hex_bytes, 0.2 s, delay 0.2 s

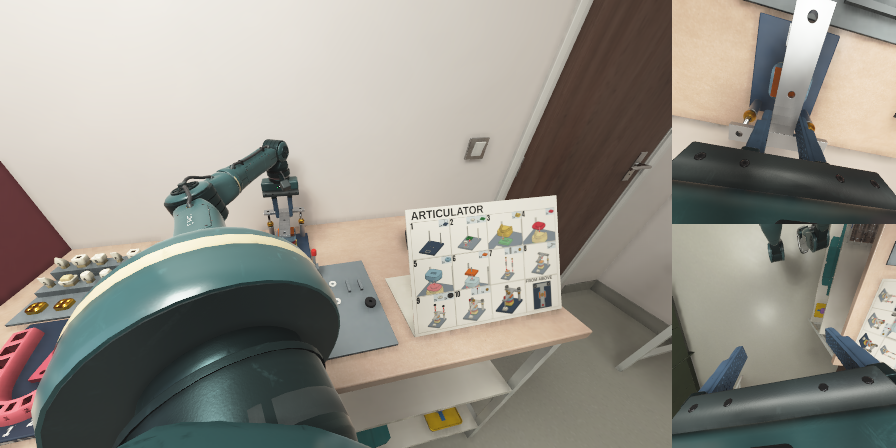R 386 140 -36, 0 100 0, -50 0 86, 110. L -177 377 666, 0 100 0, -98 0 -20, 33. Base. Head 60 32. Camera 512, 0 53 85, 100 0 0

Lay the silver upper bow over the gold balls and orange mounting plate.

8008008008008008000007FE7FE842800800800C93800800800800800
